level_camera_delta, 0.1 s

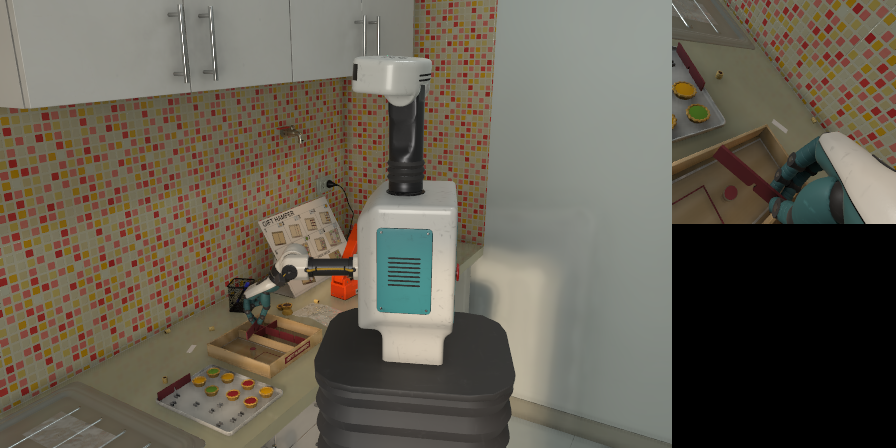R -245 760 1543, -6 100 1, -99 -6 12, 0, tips 15 40 124, 23 54 125, 6 52 126, -10 42 56, -22 41 51. Base. Camera 860, -1 29 96, 100 2 0

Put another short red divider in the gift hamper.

R534505544500523500500t501512496i500496499m499494497r500500500l501499501 B500500500
